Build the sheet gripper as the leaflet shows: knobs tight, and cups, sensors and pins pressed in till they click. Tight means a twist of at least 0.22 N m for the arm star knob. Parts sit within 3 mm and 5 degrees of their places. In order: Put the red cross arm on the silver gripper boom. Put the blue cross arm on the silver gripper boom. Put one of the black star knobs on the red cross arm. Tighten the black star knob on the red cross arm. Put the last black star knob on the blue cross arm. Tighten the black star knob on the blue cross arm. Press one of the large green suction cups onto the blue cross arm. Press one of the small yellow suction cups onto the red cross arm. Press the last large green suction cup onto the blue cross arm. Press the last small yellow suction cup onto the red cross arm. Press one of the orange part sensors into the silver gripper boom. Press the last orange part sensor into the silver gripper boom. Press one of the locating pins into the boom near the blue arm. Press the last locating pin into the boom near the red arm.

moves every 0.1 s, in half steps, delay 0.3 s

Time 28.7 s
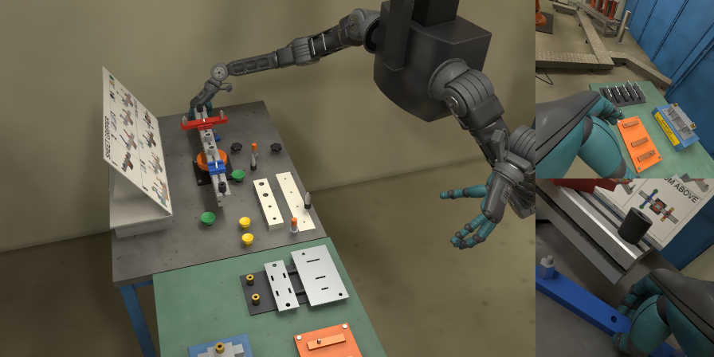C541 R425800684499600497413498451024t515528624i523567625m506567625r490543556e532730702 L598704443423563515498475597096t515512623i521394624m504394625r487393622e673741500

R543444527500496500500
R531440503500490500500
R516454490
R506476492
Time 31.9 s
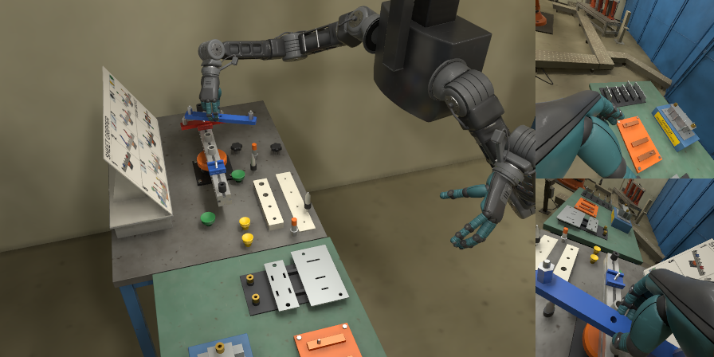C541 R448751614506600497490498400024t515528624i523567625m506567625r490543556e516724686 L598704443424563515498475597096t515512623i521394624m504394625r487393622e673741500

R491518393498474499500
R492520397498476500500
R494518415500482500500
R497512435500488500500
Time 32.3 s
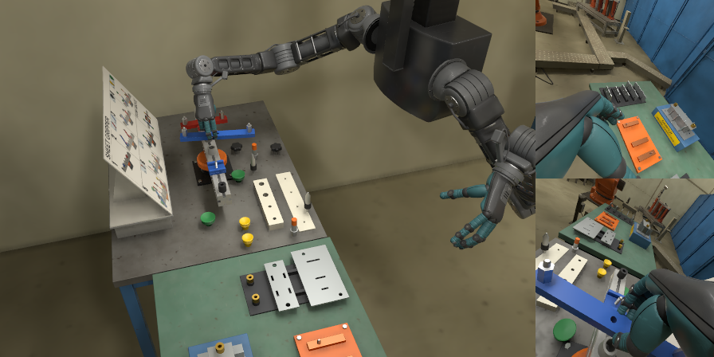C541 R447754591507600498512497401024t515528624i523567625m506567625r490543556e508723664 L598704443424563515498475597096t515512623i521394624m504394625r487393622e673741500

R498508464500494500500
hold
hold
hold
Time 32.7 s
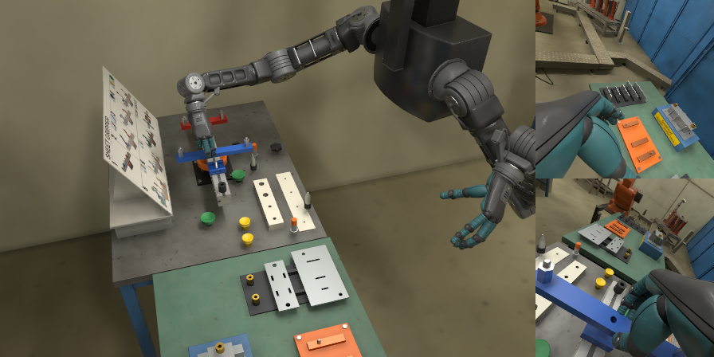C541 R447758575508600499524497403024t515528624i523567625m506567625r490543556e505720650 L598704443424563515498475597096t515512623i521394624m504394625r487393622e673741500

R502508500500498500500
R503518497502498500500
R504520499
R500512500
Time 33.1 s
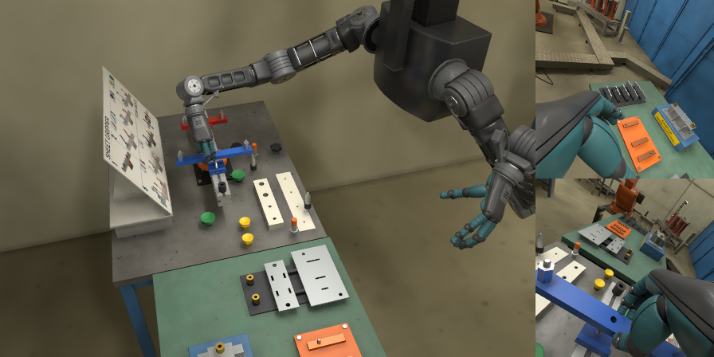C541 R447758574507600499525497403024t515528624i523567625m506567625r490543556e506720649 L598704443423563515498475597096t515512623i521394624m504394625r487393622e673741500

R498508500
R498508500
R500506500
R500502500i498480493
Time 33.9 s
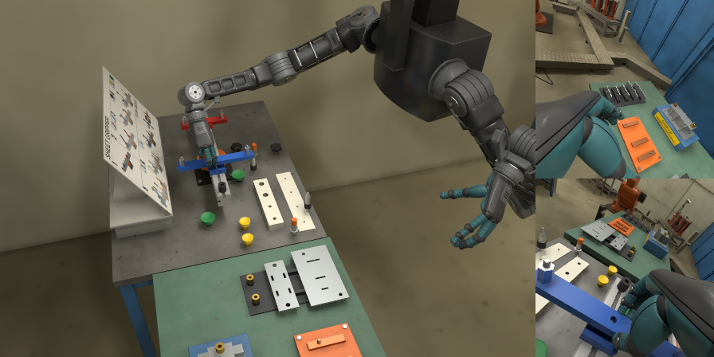C541 R447764574508600499526498403024t515528624i524566625m506567625r490543556e506721649 L598704443423563515498475597096t515512623i521394624m504394625r487393622e673741500

R498514500
R500518500
R500514500
R500508500
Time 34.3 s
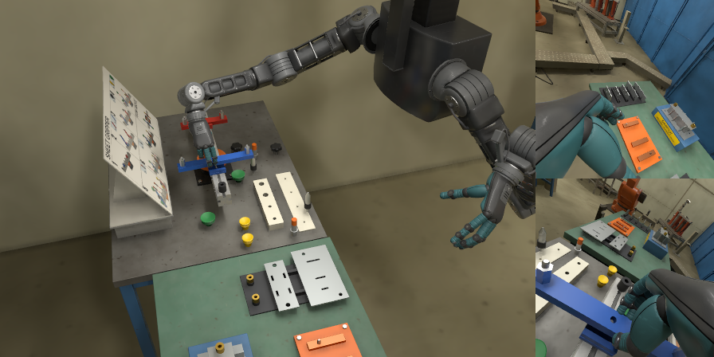C541 R447765574508600499525497403024t515528624i524566625m506567625r490543556e506721648 L598704443423563515498475597096t515512623i521394624m504394625r487393622e673741500

hold
hold
hold
R500500500t502520494i498490497m500491497
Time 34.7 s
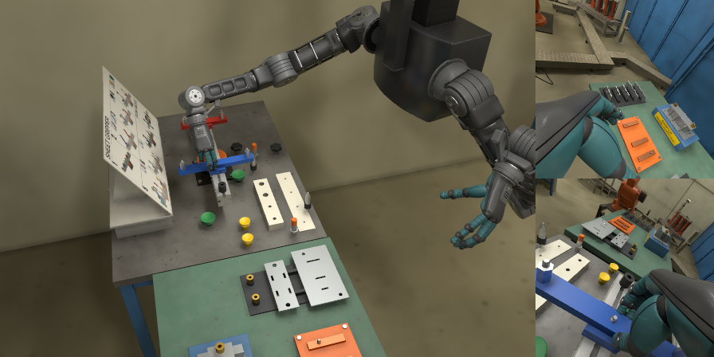C541 R447768574508600499525497403024t515528624i524566625m506567625r490543556e507722648 L598704443423563515498475597096t515512623i521394624m504394625r487393622e673741500

Rt501500500i500499500m500499500
Rt500498500i500502500m500502500
R500500502t500496500i500504500m500504500
Rt500489500i500511500m500510500r500499502
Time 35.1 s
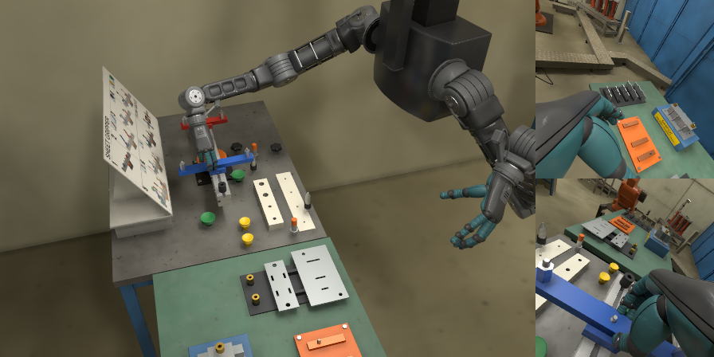C541 R447768574508600499525497403025t515527624i524567625m507567625r490543556e507722648 L598704443423563515498475597096t515512623i521394624m504394625r487393622e673741500

Rt500489500m500510500r500499505
Ri500506500m500506500r500499505
Rt500497500m500502500r500499506
Rr500499505
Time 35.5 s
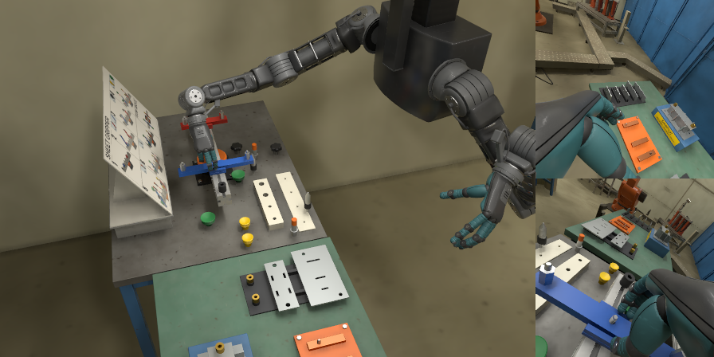C541 R447767574508600499525498403044t515518624i524577625m506576625r490542558e507722648 L598704443423563515498475597096t515512623i521394624m504394625r487393622e673741500

Rr500499504
Rt500501500
hold
Rr500500501
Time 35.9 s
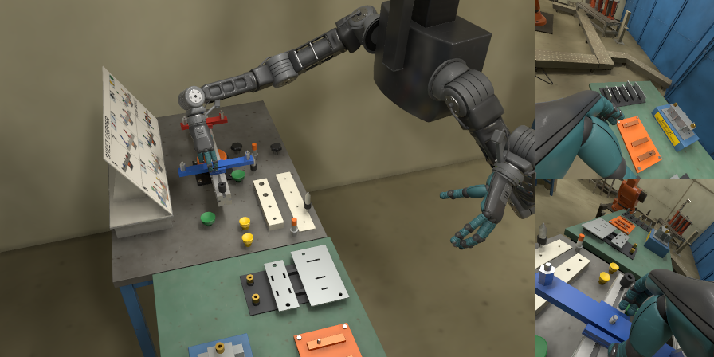C541 R447768574508600499525498403048t515515624i524578625m506578625r490541565e507722648 L598704443423563515498475597096t515512623i521394624m504394625r487393622e673741500

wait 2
R501482504500502502500t500494500i499507500m500507500
R505464511500506502500
R516458539501518504500
R528468567503530505500i500502500e527530613
R543488593504542509500
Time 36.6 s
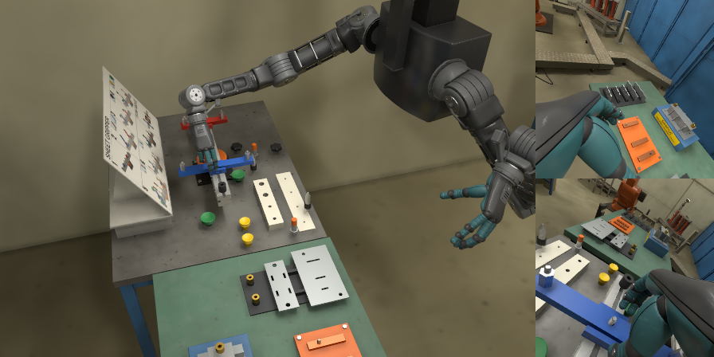C541 R447764575507600499524498403057t515511624i523583625m507583625r490541566e507722650 L598704443423563515498475597096t515512623i521394624m504394625r487393622e673741500

R553508601505552511500
R557530602505560511500
R558548599505566513500
R553556601505568513500
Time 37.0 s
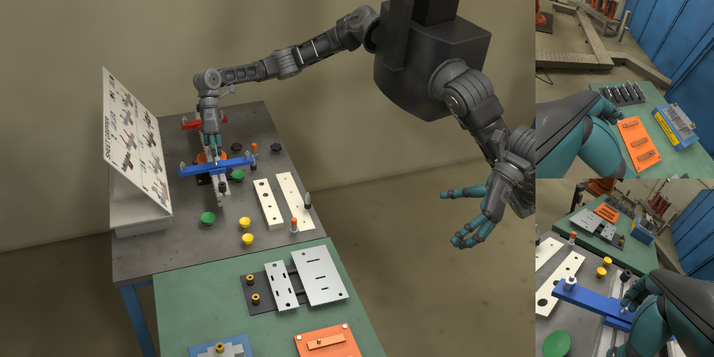C541 R454761592500600501495501400061t515509624i523585625m507585625r490541566e515729678 L597704443423563515499475597096t515512623i521394624m504394625r487393622e673741500

R545558604505566513500
R533556605505558513500
R522556602505550511500
R511552580504534507500
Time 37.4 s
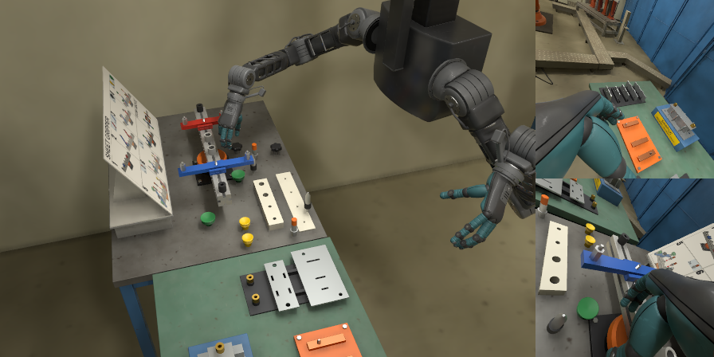C541 R464772614492599507449502414061t515509624i523585625m507585625r490541566e533728705 L598704443423563515499475597096t515512623i521394624m504394625r487393622e673741500

R502546553500516502500
R498530527500506500500
hold
R500502502
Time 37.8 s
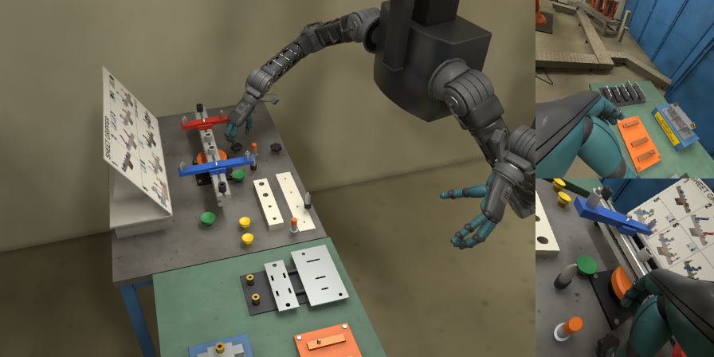C541 R467783632489599511429500430061t515509624i523585625m507585625r490541566e543722716 L598704443423563515498475597096t515512623i521394624m504394625r487393622e673741500

hold
R500502500
R497514503
R491530504500498500500
R488540509
R488542509
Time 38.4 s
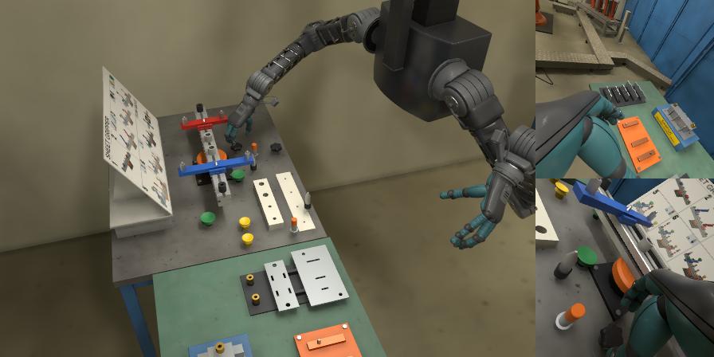C541 R467784633489599512428500431061t515509624i523585625m507585625r490541566e544722716 L598704443423563515498475597096t515512623i521394624m504394625r487393622e673741500

R490540511
R492534508
R495522505
hold
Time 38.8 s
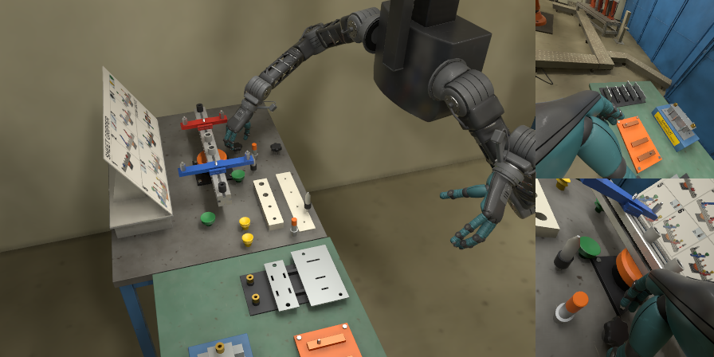C541 R465793635489599512429500430061t515509624i523585625m507585625r490541566e544726714 L598704443423563515498475597096t515512623i521394624m504394625r487393622e673741500

hold
hold
Rt500511500i500490500m500491500
Rt500513500i500488500m500488500
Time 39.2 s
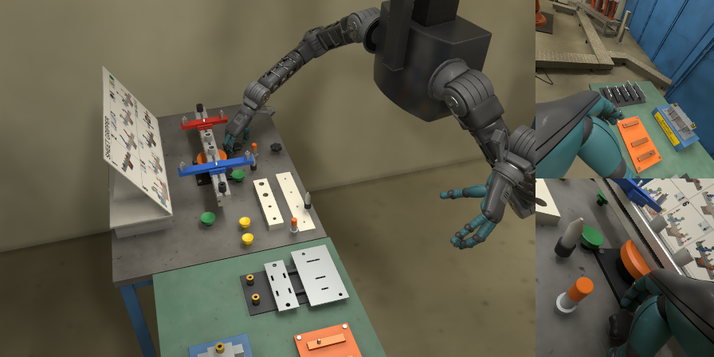C541 R464796636489599512429500430061t515509624i523585625m507585625r490541566e544727713 L598704443423563515498475597096t515512623i521394624m504394625r487393622e673741500

Rt500512500i500488500m500488500
Rt500501500i500499500m500499500
Rt501512498i500494499m500494499r500500498
Rt503528492i499486497m499487496r500500497
Rt504540484i498479494m499480492
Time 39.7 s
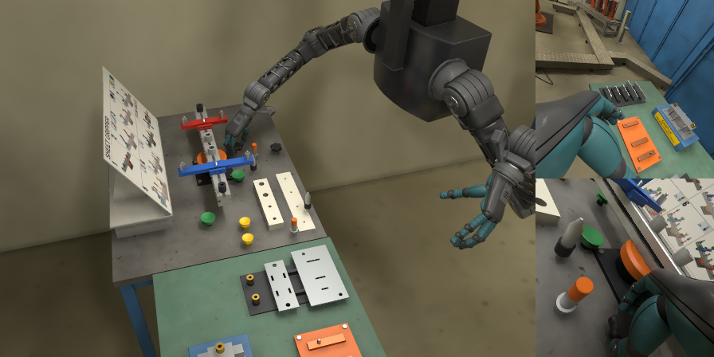C541 R464796636489599512429500430038t515520624i524574625m507574625r490541566e544727713 L598704443423563515498475597096t515512623i521394624m504394625r487393622e673741500

Rt504537485r500500497
Rt503538484i498477493m499480492r500500497
Rm499480493
Rt503536485i498478494m499481493r500500497
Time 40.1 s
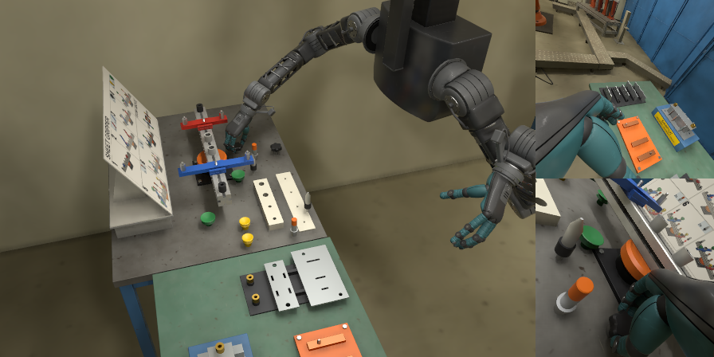C541 R464796636489599512429500430032t516525624i524572625m506572624r490541563e544727713 L598704443423563515498475597096t515512623i521394624m504394625r487393622e673741500

Rt503534487i497481495m500482494
Rt503531489i497483496m500484495r500501497
Rt502527491i498484496m500486496
Rt502525492i498485496m499487496r500501498
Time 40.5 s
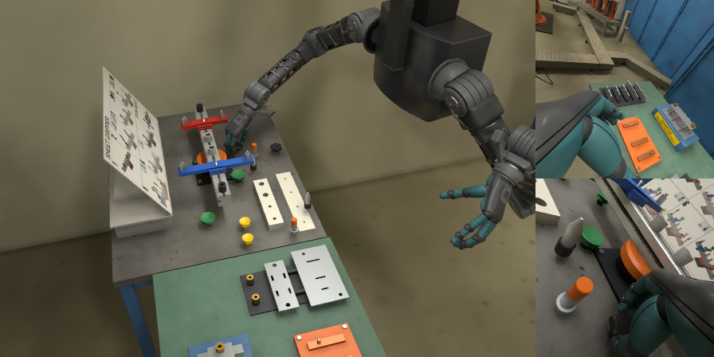C541 R464796636489599512429500430032t515524624i524572625m506572625r490541559e544727713 L598704443423563515498475597096t515512623i521394624m504394625r487393622e673741500

Rt501522494i498486497m499488497r500501498
R500494500t501521494i498487497m499489496
R501478498t501521494r500501499
R501456496i499488497
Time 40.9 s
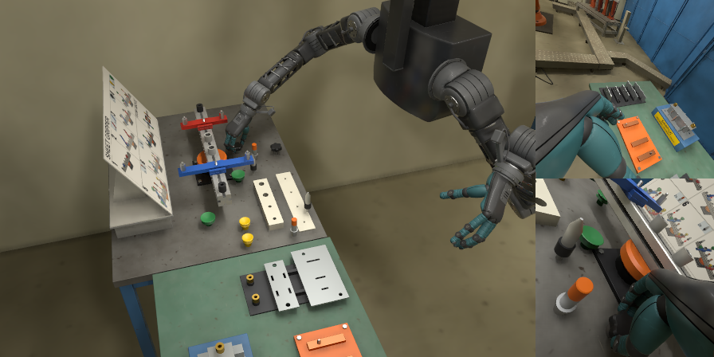C541 R464796636489599512429500430033t515524624i524572625m506572625r490542557e544727713 L598704443423563515498475597096t515512623i521394624m504394625r487393622e673741500

R498438492500498500500t502525493i499486497m500489497
R493432489500494500500t502529490i499484496m500487495
R489442490500490500500t502530490m500486495
R490460494500490500500t502529490m499486495
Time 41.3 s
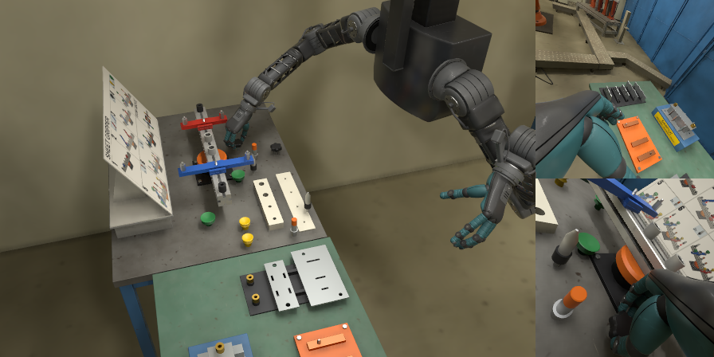C541 R464789635489599512429500430033t515523624i524572625m506571625r490543556e543723715 L598704443423563515498475597096t515512623i521394624m504394625r487393622e673741500

R495480497500494500500
hold
Rt502528491i498485496m499487495
R498500500
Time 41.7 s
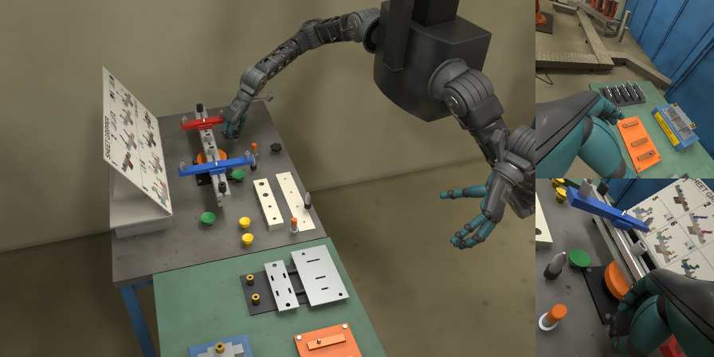C541 R462780633488599511433500426033t515524624i524571625m506571625r490543556e540719716 L598704443423563515498475597096t515512623i521394624m504394625r487393622e673741500

R496492499500498500500t502526492i498486496m500488496
R489472496500496500500
R476448495500486500500
R460424495500470500500
R449410500500456498500
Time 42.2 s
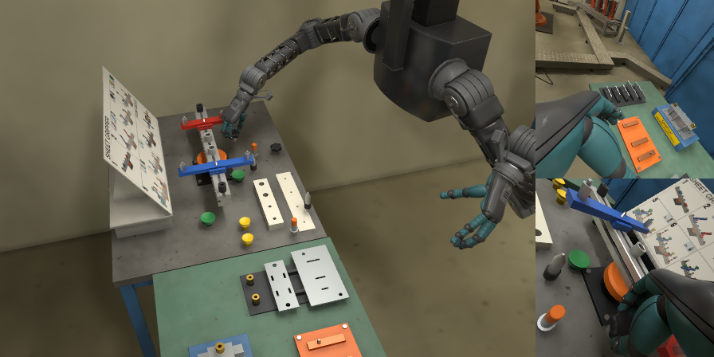C541 R462778633488599511434500425033t515523624i524571625m506571625r490543556e540718716 L598704443423563515498475597096t515512623i521394624m504394625r487393622e673741500

R445406509501450498500e461492476
R439418519500448498500
R425446532500448500500
R420474537500452500500
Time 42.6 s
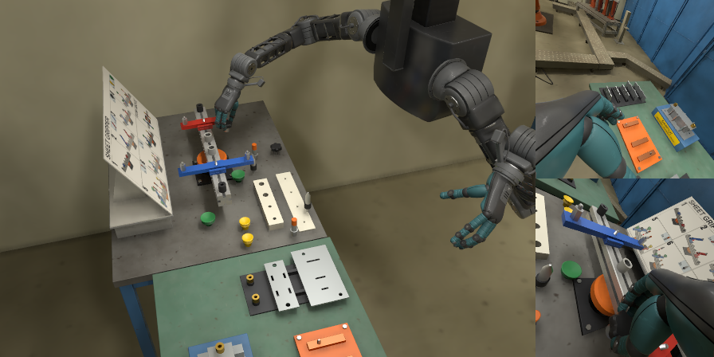C541 R453763633487599508453501412033t515524624i524571625m507571625r490543556e532714713 L598704443423563515498475597096t515512623i521394624m504394625r487393622e673741500

R434500534500464500500
R457514525500478500500
R481514515
hold
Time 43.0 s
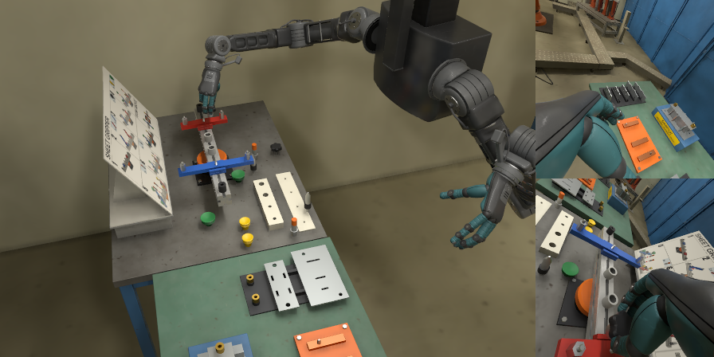C541 R438753638485599502487500401033t515524624i524571625m507571625r490543556e522717702 L597704443423563515498475597096t515512623i521394624m504394625r487393622e673741500

R500500500
hold
R500504500
R501514498500500502500
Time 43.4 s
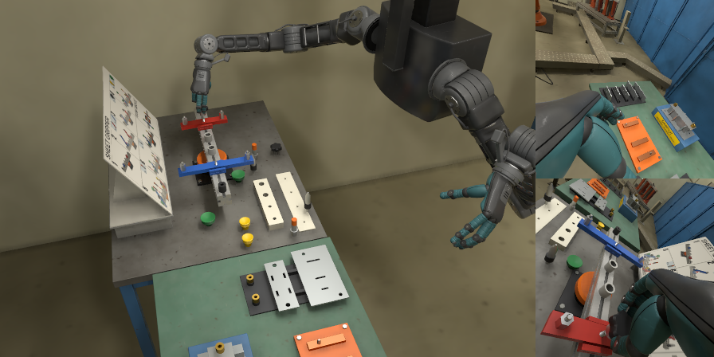C541 R434755641485599501493500400033t515524624i524571625m507571625r490543556e521718700 L598704443423563515498475597096t515512623i521394624m504394625r487393622e673741500

R501520498
R501518498
R500516500
R500518500
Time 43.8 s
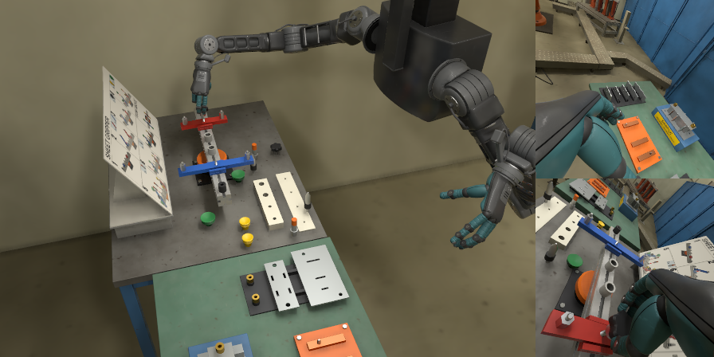C541 R434757640484599502493501400033t515524624i524571625m507571625r490543556e521719700 L598704443423563515498475597096t515512623i521394624m504394625r487393622e673741500

R500520502
hold
hold
R500504498502530500500
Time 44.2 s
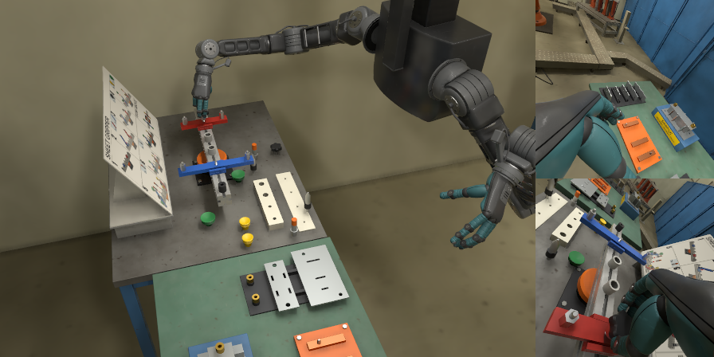C541 R435760640484599502493501400033t515524624i524571625m507571625r490543556e522720699 L598704443423563515498475597096t515512623i521394624m504394625r487393622e673741500

R497504497502562500500t503527491
R497504497500578500500
R498504499498574500500
R498502499499548502500
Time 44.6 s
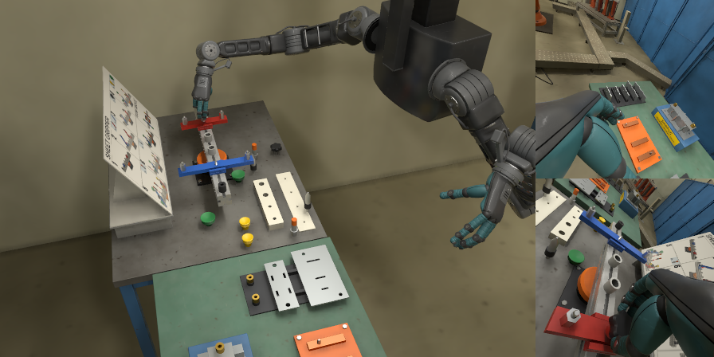C541 R434761640485599504480501402033t515523624i524571625m507571625r490543556e524719702 L598704443423563515498475597096t515512623i521394624m504394625r487393622e673741500

Rt503529491i498485497m499487496
R500502500500504500500
hold
hold
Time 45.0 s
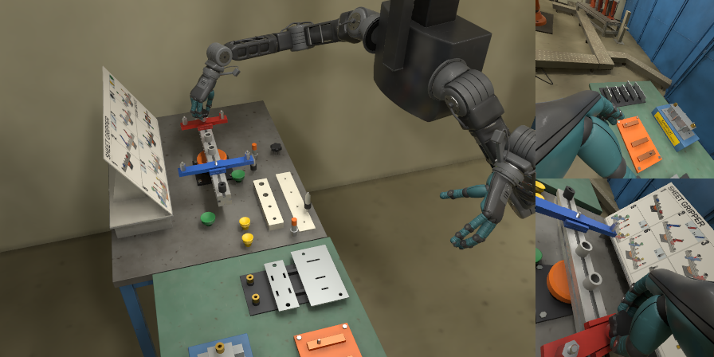C541 R434761640487599510442501419033t515523624i524571625m507571625r490543556e527718706 L598704443423563515498475597096t515512623i521394624m504394625r487393622e673741500

R500504500t502521494i499489497m499491497
Rt500507498i500496499m500497499
Rt500499500i500501500m500501500
Rt500497500i500503500m500503500
Rt500496500i500505500m500505500
Rt500483500i500517500m500517500r500498504
Ri500515500m500515500r500497506
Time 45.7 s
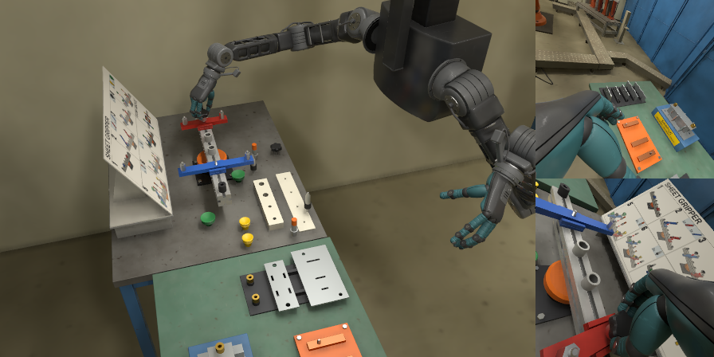C541 R434761640487599510441500419036t515521624i524573625m507572625r490543556e527719706 L598704443423563515498475597096t515512623i521394624m504394625r487393622e673741500

Rt500489500i500509500m500510500r500497507
Rr500499506
hold
R498498500499500496500r500501503
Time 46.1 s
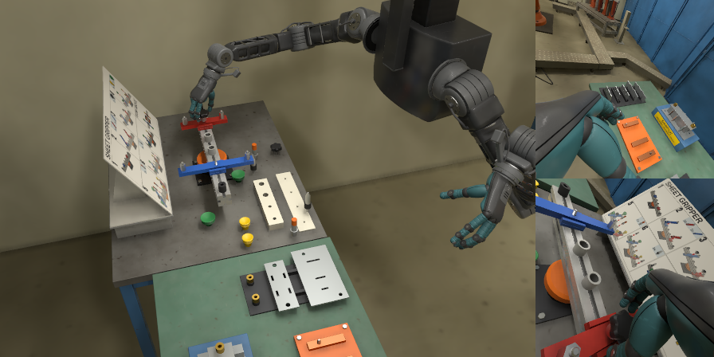C541 R434761640487599510441501419067t515506624i524588626m507588625r490540560e527719706 L598704443423563515498475597096t515512623i521394624m504394625r487393622e673741500

R497496507490500484500
R496494511479500474500
R498494509483500479500
hold
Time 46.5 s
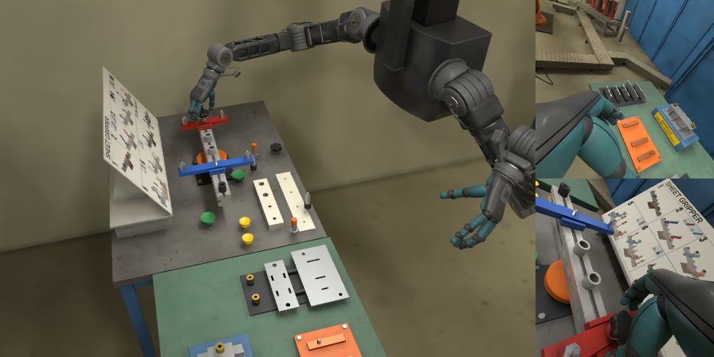C541 R434761640490599509441501419068t515505624i524588626m507589625r490540566e526719705 L598704443423563515498475597096t515512623i521394624m504394625r487393622e673741500

hold
R500500500
R496500501
R475500498
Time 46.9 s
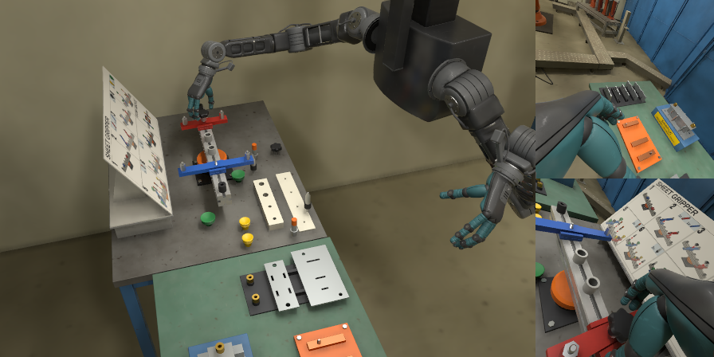C541 R434760641501600500441501419068t515505624i524588626m507589625r490540566e525719703 L598704443423563515498475597096t515512623i521394624m504394625r487393622e673741500

R455500492
R454498480
R474500475500500500500
R509502479
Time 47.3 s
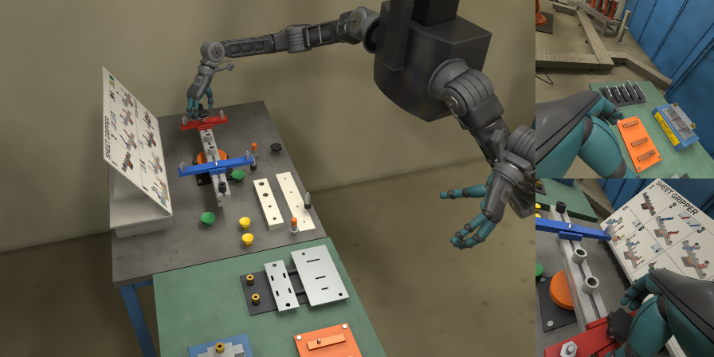C541 R431761641501600500441501419068t515505624i524588626m507589625r490540566e522720699 L598704443423563515498475597096t515512623i521394624m504394625r487393622e673741500

R537502483
R540502470t504505501
R528500452t505505501
R500500447t505506501
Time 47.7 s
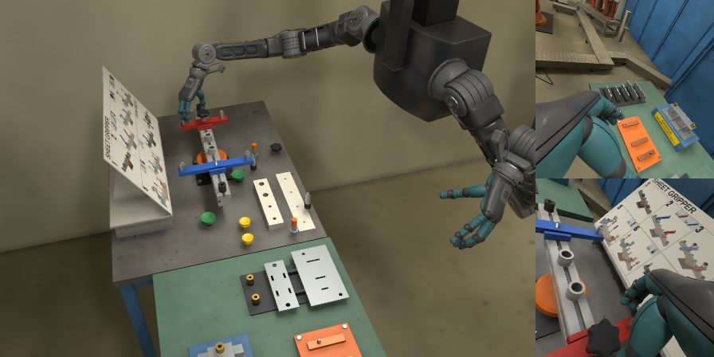C541 R428760637501600500442501419072t511502624i524588626m507589625r490540566e521721697 L597704443423563515499475597096t515512623i521394624m504394625r487393622e673741500

R476500452t504509501
R457498475t501510501
R449498500t498509500
R457500527t495505500
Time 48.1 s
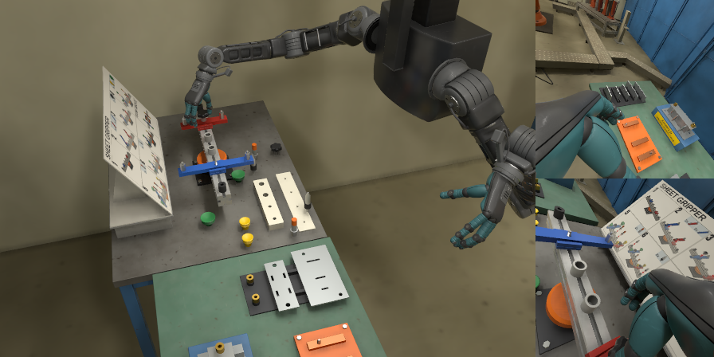C541 R432761629502600500441501419073t518501624i524588626m507589625r490540566e519723693 L598704443424563515498475597096t515512623i521394624m504394625r487393622e673741500

R474500545t494501500
R502500553t493497500
R526502549t494492500
R548506528t498489500
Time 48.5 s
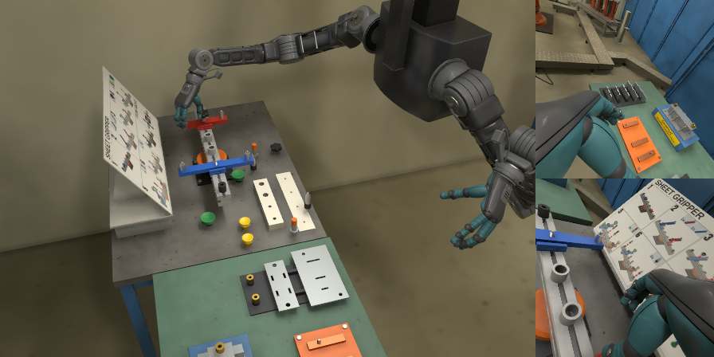C541 R423760629502600500441501419060t519514625i524588626m507589625r490540566e515721688 L598704443423563515498475597096t515512623i521394624m504394625r487393622e673741500

R556506501t502486500
R548506470t506489500
R530502452t509495500
R502502446t509500500
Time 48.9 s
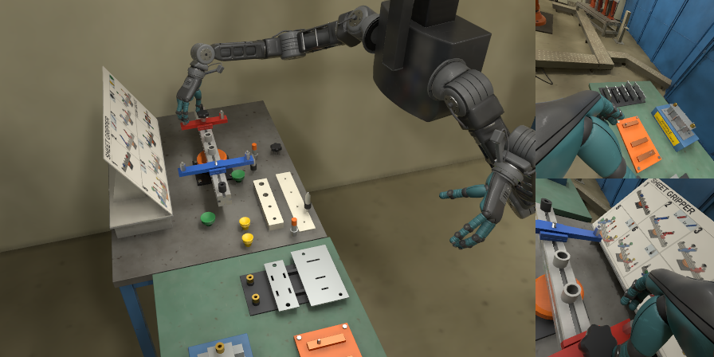C541 R428760637501600500441501419064t507509624i524588626m507589625r490540566e521721697 L597704444423563515499475597096t515512623i521394624m504394625r487393622e673741500

R478500452t507505500
R458498471t502506500
R448498498t498507500
R457498527t494506501
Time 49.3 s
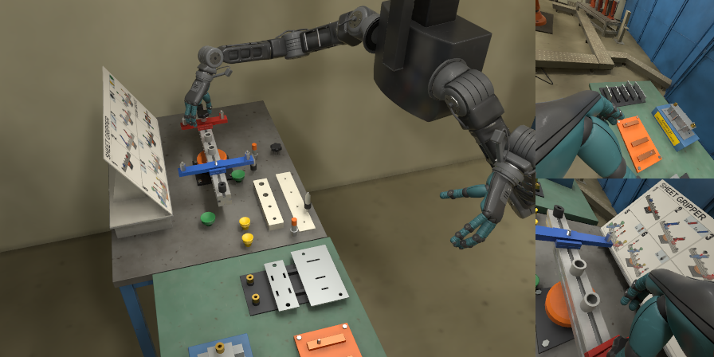C541 R432761629502600500441501419076t518498624i524588626m507589625r490540566e519723693 L598704443424563515498475597096t515512623i521394624m504394625r487393622e673741500

R474500547
R501502557t490498500
R527506551t491492500e526492549
R548508530t495487500
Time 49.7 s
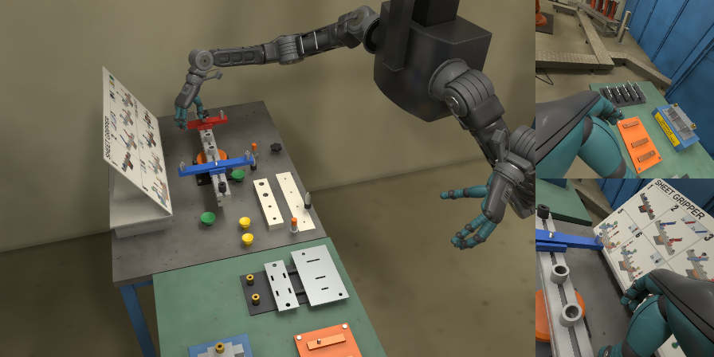C541 R423760628501600499441500419062t522511624i524588626m507589625r490540566e515722688 L598704443423563515498475597096t515512623i521394624m504394625r487393622e673741500

R558508503t501485500
R549506472t505489500
R530502454t507494500
R502500448t508500500
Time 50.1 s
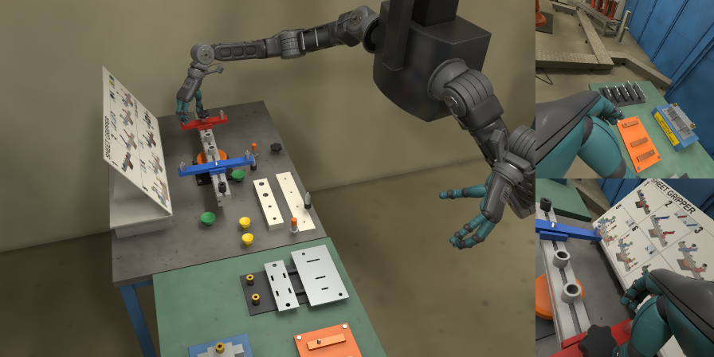C541 R428761637501600500441501419066t507507624i524588626m507589625r490540566e521721697 L597704444423563515499475597096t515512623i521394624m504394625r487393622e672741500

R476500452t507504501
R456498471t503507500
R448498498t498508500
R455498529t494508500
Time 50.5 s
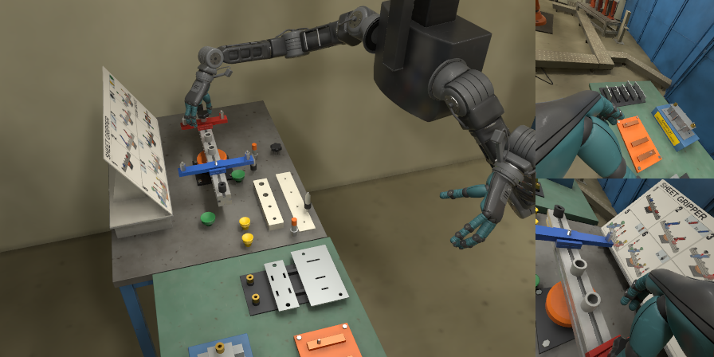C541 R432761629502600500441501419077t517496624i524588626m507589625r490540566e519722694 L598704443424563515498475597096t515512623i521394624m504394625r487393622e673741500

R473500550t491504500
R501502555t489499500
R527504551t491492500
R548506530t496488500
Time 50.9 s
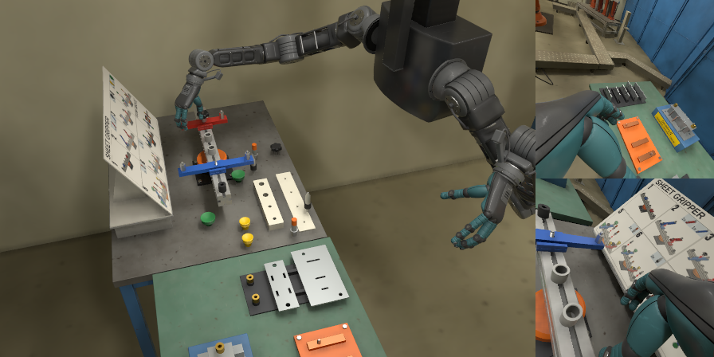C541 R423761628502600499441500419062t522511624i524588626m507589625r490540566e515721688 L598704443423563515498475597096t515512623i521394624m504394625r487393622e673741500

R556506503t501487500
R547504472t505491500
R528502454t508495501
R500502449t509500501
